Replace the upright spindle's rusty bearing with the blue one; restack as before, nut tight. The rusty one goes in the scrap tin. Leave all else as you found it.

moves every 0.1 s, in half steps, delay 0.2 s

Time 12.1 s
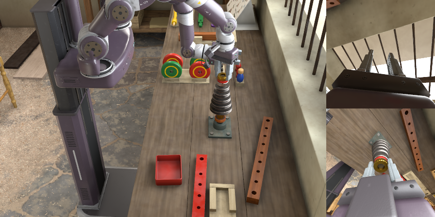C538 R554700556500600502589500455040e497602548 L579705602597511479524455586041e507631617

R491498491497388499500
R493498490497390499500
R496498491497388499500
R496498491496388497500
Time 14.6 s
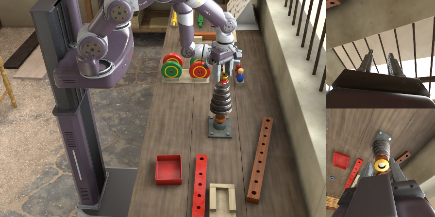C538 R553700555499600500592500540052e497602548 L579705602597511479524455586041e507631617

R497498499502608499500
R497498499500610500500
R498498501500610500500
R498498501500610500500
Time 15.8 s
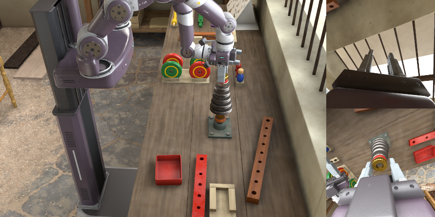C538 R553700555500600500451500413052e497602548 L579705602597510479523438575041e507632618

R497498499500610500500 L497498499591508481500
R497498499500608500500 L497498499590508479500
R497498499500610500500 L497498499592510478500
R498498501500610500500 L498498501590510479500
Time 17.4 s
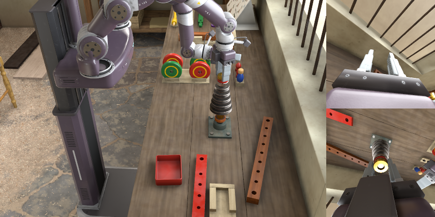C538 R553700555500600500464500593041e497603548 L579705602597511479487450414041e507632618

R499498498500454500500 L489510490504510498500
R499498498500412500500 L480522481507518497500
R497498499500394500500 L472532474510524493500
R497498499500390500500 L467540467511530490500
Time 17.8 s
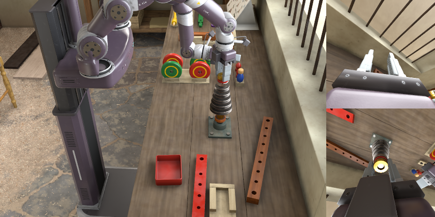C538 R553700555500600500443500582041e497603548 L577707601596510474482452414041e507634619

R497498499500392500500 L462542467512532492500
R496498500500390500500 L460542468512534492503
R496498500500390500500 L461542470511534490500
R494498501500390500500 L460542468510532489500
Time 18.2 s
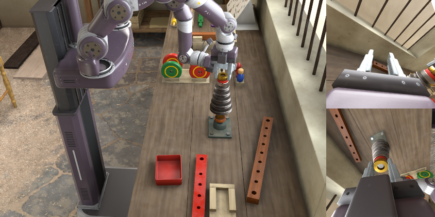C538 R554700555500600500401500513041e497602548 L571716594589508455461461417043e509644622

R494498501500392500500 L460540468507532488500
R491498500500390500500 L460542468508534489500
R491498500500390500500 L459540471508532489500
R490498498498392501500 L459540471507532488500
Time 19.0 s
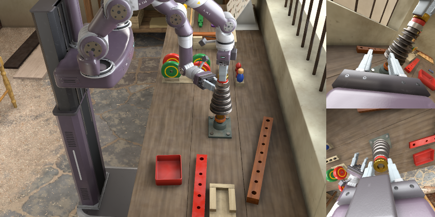C538 R554700555501600501496501400040e497602547 L555735580559502419421480442044e508667628

R491498495498390501500 L464534475504528489500
R491498495498390501500 L470528479502522490500
R490498494496390502500 L481514489502512495500
R492498493497390499500 L491502495
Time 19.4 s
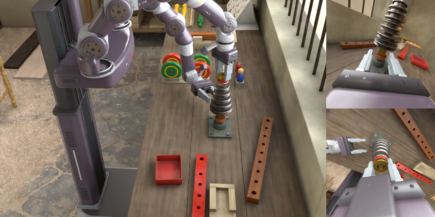C538 R554700556501600501571501430040e497602547 L547744575539500408408490461044e506678629

R492498493497390499500
R492498493497390499500
R494498492497390499500
R495498494497392499500
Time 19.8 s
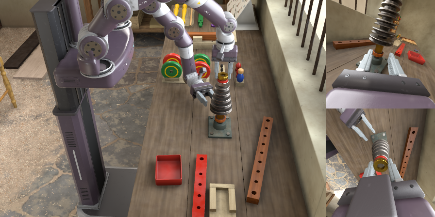C538 R554700556499600501600500506040e497603547 L546745574536500407407491464044e506678629

R495498494498390496500
R495498494499390498500
R495498494499392498500
R497498493499398498500
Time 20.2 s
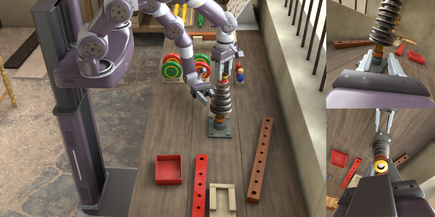C538 R553700556499600501563500578040e497603548 L546745574536500407407491464044e506678629

R497498495499436498500
hold
hold
hold
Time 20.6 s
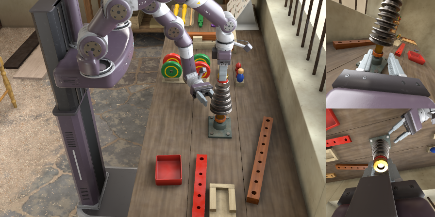C538 R553700555499600500509500600040e497603548 L546745574536500407407491464044e506678629

hold
hold
L496496497
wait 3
R496498495500500500512
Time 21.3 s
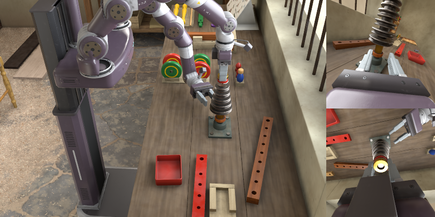C538 R553700555499600500508500600040e497603548 L546744574536500407407491464044e506678629

hold
hold
hold
R500498500499526498500
R500498500499570498500
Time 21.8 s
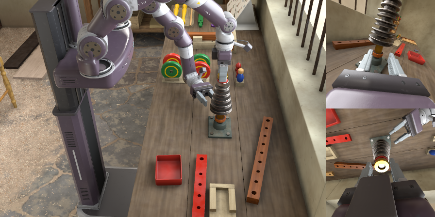C538 R553700555499600500508500600052e497603547 L546744573536500407407491464044e506678629

R498498501502600499500
R497498499502608499500
R497498499500610500500
R497498499500610500500
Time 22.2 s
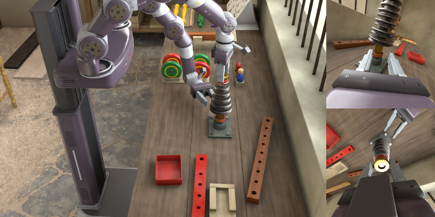C538 R553700555500600500559500581052e497602547 L546744573536500407407491464044e506678629

R498498501500608500500
R497498499500610500500
R497498499500610500500
R497498499500610500500
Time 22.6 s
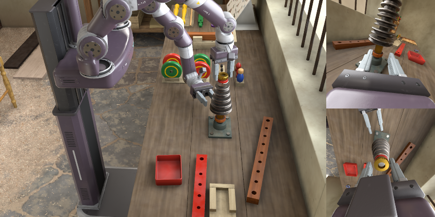C538 R553700555500600500599500511052e496602547 L546744573536500407407491464044e506678629

R498498501500608500500
R498498501500608500500
R497498499502610499500
R496498500502608499500
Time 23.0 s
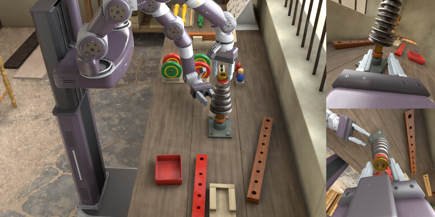C538 R553700555500600500574500433052e497603548 L546744573536500407407491464044e506678629

R496498500500608500500
R497498499500610500500
R499498498500610500500
R497498499500610500500
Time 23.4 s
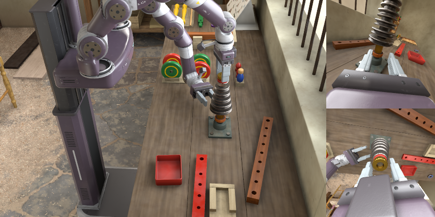C538 R553700555500600500491500400052e496602548 L546744573536500407407491464044e506678629

R498498501502608499500
R498498501502610499500
R497498499500608500500
R497498499500610500500
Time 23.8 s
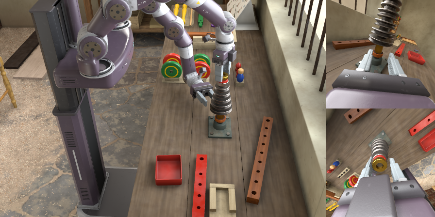C538 R553700555500600500427500432052e496603548 L546744573536500407407491464044e506678629

R497498499500610500500
R497498499500610500500
R497500499499608498500
R498500501499608498500
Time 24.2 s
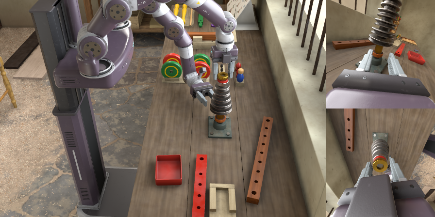C538 R553700555499600500400499509052e497603547 L546744573536500407407491464044e506678629

R498498501500610500500
R497496499502610499500
R497498499501586497500
R497498499500540500500
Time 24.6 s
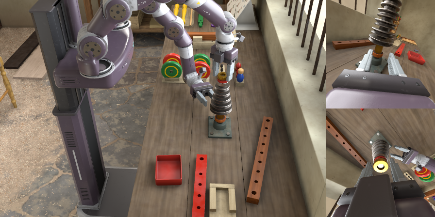C538 R553700555499600500440500580052e497603547 L546744573536500407407491464044e506678629

L497498499
hold
R498498501499498498460
R498498501499500498460
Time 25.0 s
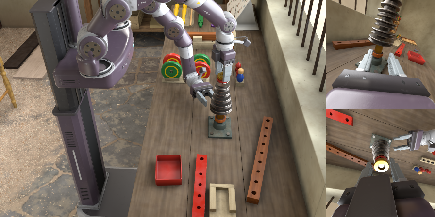C538 R553700555499600500464500593052e497603547 L546744573536500407407491464044e506678629

R498498496500500500460
hold
R498498496500474500500 L499498498
R498498496500430500500
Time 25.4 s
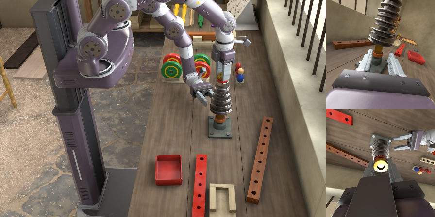C538 R553700555500600500464500593041e497603548 L546744574536500407407491464044e506678629

R497498499500400500500
R497498499500392500500
R497498499500390500500
R496498500500392500500
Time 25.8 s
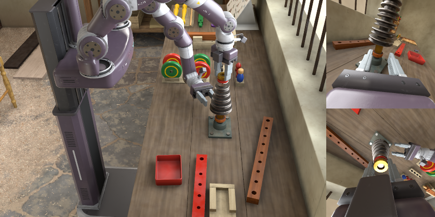C538 R553700555500600500415500552041e497603548 L546744573536500407407491464044e506678629

R496498500500390500500
R496498500500388500500
R494498501500390500500
R493498499500390500500
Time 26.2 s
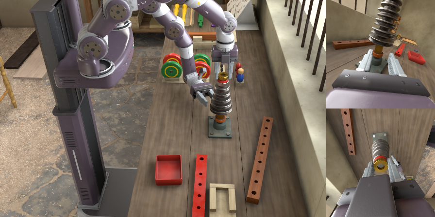C538 R554700555500600500404500472041e496603547 L546745573536500407407491464044e506678629

R491498500500392500500
R491498500500390500500
R490498498498390501500
R492498497498392501500
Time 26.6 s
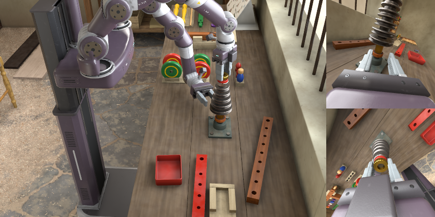C538 R554700555501600500456501410041e496602548 L546745573536500407407491464044e506678629

R492498497499390503500
R491498495498390501500
R491498495498390501500
R491498495498390501500
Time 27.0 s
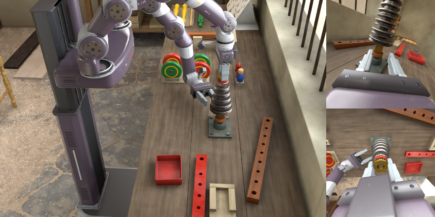C538 R554700555501600501527500404040e496602547 L546744573536500407407491464044e506678629

R491498495496390502500
R493498495496392502500
R493498495497390499500
R493498495497390499500
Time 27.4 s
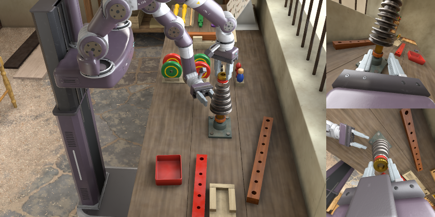C538 R554700556500600501589500455040e496603547 L546744573536500407407491464044e506678629

R493498495497390499500
R495498494497390499500
R495498494497390499500
R495498494499390498500
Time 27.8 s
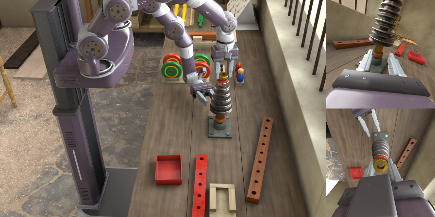C538 R554700556499600501593500536040e496603547 L546744573536500407407491464044e506678629

R495498494499390498500
R495498494499390498500
R496498495499414498500
R496498495499460498500
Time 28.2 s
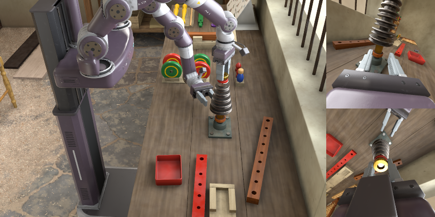C538 R553700555499600500526500597040e496603548 L546744574536500407407491464044e506678629

hold
R496498495500500500500
hold
hold
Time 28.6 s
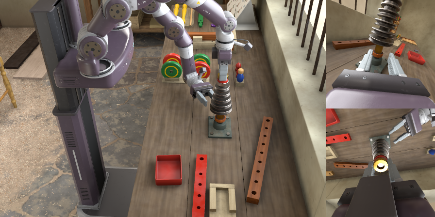C538 R553700555500600500508500600040e496603548 L546744573536500407407491464044e506678629

R496498495500502500512
hold
hold
hold
R498500501500524500500
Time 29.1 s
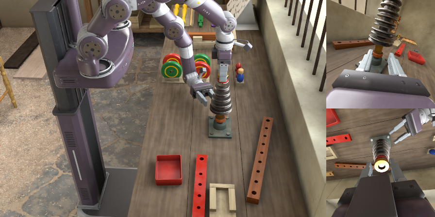C538 R553699555500600500509500600052e496603547 L546744573536500407407491464044e506678629

R498500501500568500500
R497498499500600500500
R497498499500610500500
R497498499500608500500
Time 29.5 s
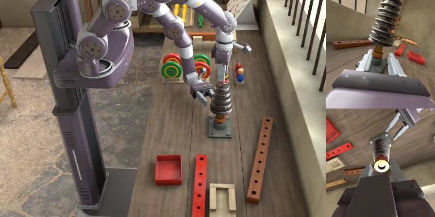C538 R553700555499600500551500586052e496603547 L546744573536500407407491464044e506678629

R498498501500608500500
R498498501499610498500
R497498499499610498500
R497498499500610500500
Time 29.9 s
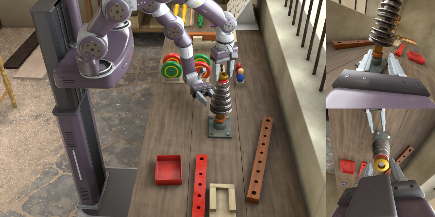C538 R553700555500600500598500521052e496603547 L546744573536500407407491464044e506678629

R497498499500608500500
R497498499500610500500
R497498499502608499500
R497498499502608499500
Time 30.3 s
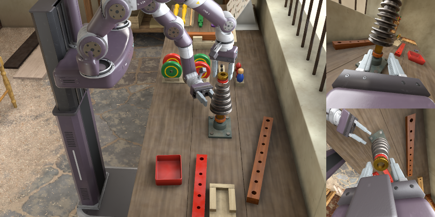C538 R553700555500600500581500441052e496603548 L546744573536500407407491464044e506678629

R497498499500610500500
R498498501500608500500
R498498501500610500500
R497500499502610499500
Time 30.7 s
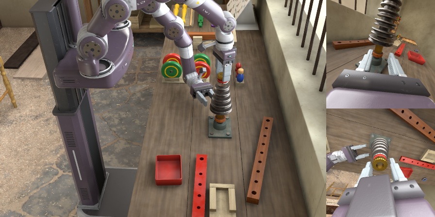C538 R553700555500600500512500401052e496602548 L546744573536500407407491464044e506678629

R497500499502610499500
R497498499500610500500
R497496499500608500500
R498498501500608500500
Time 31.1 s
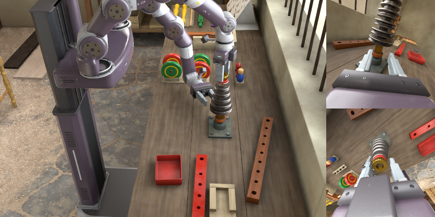C538 R553700555500600500426500433052e496603547 L546744573536500407407491464044e506678629

R498498501500608500500
R497498499500610500500
R497498499502610499500
R496498500501610497500
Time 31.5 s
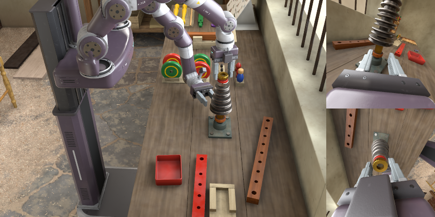C538 R553700555499600500400499498052e496603548 L546744573536500407407491464044e506678629

R496498500499610498500
R497498499500610500500
R500498500500608500500
R500498500500586500500
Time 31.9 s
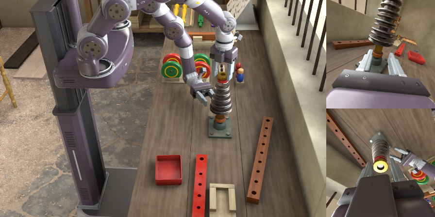C538 R553700555500600500431500572052e496603547 L546744573536500407407491464044e506678629

R497498499500540500500
R496498500500510500500
hold
R497500499500500500460
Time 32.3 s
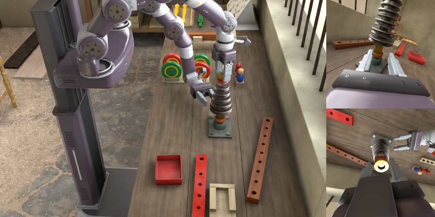C538 R553700555499600500464500593052e496603547 L546744573536500407407491464044e506678629

R497500499500500500460
R497498499500500500460
R499498498500500500490
R499498498499474498490
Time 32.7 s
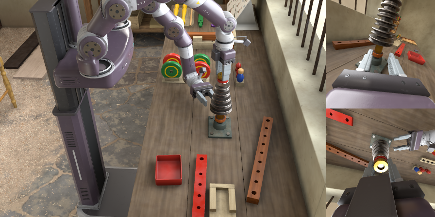C538 R553700555499600500464500593041e496603547 L546744573536500407407491464044e506678629

R499498498499430498490
R499498498500400500500
R497498499500392500500
R497498499500390500500
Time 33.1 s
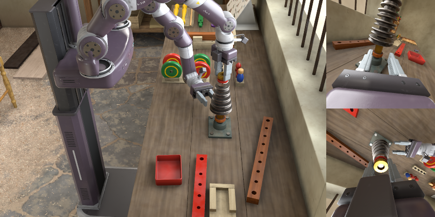C538 R553700555500600500427500569041e496603547 L546744573536500407407491464044e506678629

R496498500500390500500
R496498500500392500500
R494498501500390500500
R494498501500390500500
